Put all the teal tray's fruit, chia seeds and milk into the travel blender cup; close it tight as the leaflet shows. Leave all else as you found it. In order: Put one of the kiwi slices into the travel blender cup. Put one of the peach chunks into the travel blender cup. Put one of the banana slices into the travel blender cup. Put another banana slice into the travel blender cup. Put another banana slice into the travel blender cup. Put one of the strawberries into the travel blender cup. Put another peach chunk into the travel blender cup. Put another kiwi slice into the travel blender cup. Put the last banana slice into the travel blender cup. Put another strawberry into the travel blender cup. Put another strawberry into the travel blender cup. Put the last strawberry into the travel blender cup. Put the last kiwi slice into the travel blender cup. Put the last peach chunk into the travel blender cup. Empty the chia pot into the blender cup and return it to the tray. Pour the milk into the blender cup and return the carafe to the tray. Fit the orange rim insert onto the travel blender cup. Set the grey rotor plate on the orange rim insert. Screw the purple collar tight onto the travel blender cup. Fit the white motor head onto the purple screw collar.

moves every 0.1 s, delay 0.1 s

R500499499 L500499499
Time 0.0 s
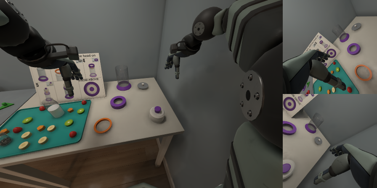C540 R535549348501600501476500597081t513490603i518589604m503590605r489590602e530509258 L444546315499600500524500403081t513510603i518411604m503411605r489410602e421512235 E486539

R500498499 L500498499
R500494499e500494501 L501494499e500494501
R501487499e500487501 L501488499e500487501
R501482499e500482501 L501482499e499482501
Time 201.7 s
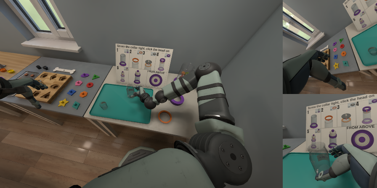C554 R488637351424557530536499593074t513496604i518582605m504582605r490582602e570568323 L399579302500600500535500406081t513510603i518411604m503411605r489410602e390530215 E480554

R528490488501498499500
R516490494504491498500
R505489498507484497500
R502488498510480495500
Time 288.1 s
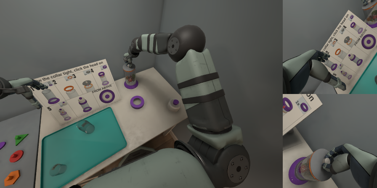C554 R478606388499600499439500579012t513526604i520550605m506551605r492536547e530533311 L399579301500600500535500406081t513510603i518411604m503411605r489410602e390530215 E480554

hold
hold
hold
hold
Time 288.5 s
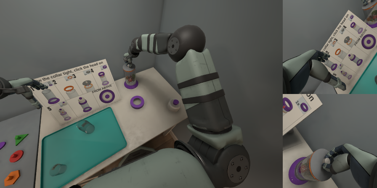C554 R478606388499600499439500579012t513526604i520550605m506551605r492536547e530533311 L399579301500600500535500406081t513510603i518411604m503411605r489410602e390530215 E480554

hold
hold
hold
hold
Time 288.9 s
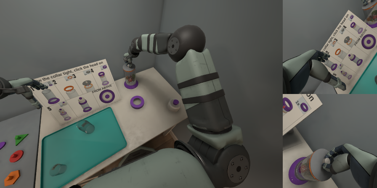C554 R478606388499600499439500579012t513526604i520550605m506551605r492536547e530533311 L399579301500600500535500406081t513510603i518411604m503411605r489410602e390530215 E480554

hold
hold
hold
hold
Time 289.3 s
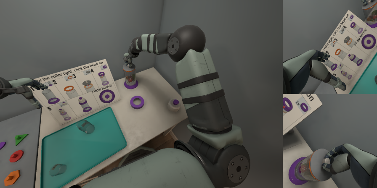C554 R478606388499600499439500579012t513526604i520550605m506551605r492536547e530533311 L399579301500600500535500406081t513510603i518411604m503411605r489410602e390530215 E480554

hold
hold
hold
hold
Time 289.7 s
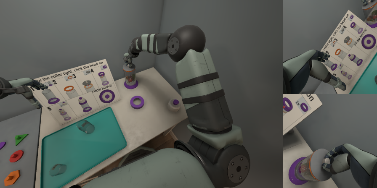C554 R478606388499600499439500579012t513526604i520550605m506551605r492536547e530533311 L399579301500600500535500406081t513510603i518411604m503411605r489410602e390530215 E480554

hold
hold
hold
hold
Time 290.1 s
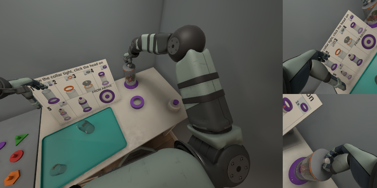C554 R478606388499600499439500579012t513526604i520550605m506551605r492536547e530533311 L399579301500600500535500406081t513510603i518411604m503411605r489410602e390530215 E480554

hold
hold
hold
hold
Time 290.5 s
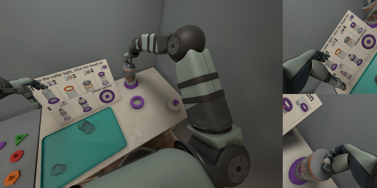C554 R478606388499600499439500579012t513526604i520550605m506551605r492536547e530533311 L399579301500600500535500406081t513510603i518411604m503411605r489410602e390530215 E480554

hold
hold
hold
hold
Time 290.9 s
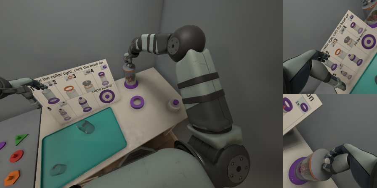C554 R478606388499600499439500579012t513526604i520550605m506551605r492536547e530533311 L399579301500600500535500406081t513510603i518411604m503411605r489410602e390530215 E480554

hold
hold
hold
hold
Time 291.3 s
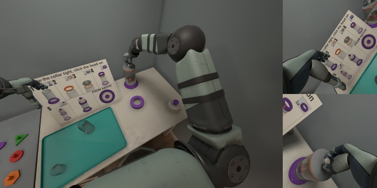C554 R478606388499600499439500579012t513526604i520550605m506551605r492536547e530533311 L399579301500600500535500406081t513510603i518411604m503411605r489410602e390530215 E480554

hold
Rt500517495
hold
hold
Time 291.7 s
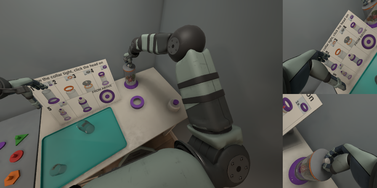C554 R478606388499600499439500579012t513526604i520550605m506551605r492536547e530533311 L399579301500600500535500406081t513510603i518411604m503411605r489410602e390530215 E480554

hold
hold
hold
hold
